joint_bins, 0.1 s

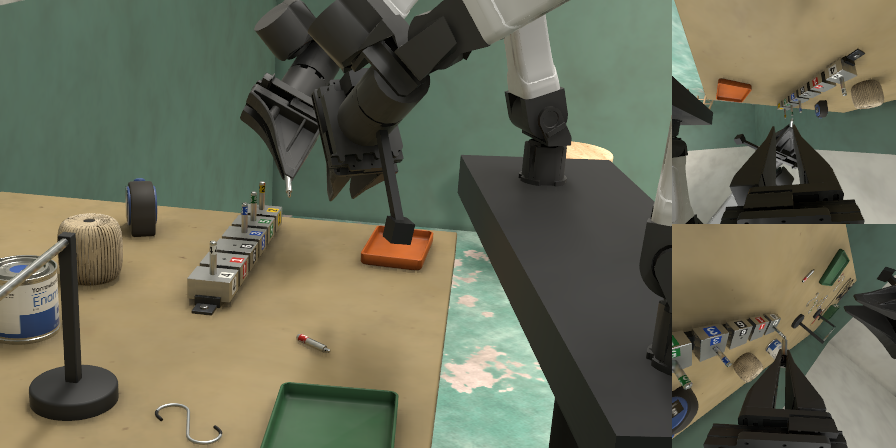R joints 15 16 122 -7 49 31, 431 -64 124, 38 79 -49, -26 60 76, 7. L joints 24 -2 126 13 55 -30, 371 77 144, 28 -75 -60, 93 37 -2, 24. Camera 418 1121 461, -4 -95 -32, -100 2 4

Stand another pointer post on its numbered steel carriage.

133 133 114 145 139 110 0 123 122 129 139 141 133 80
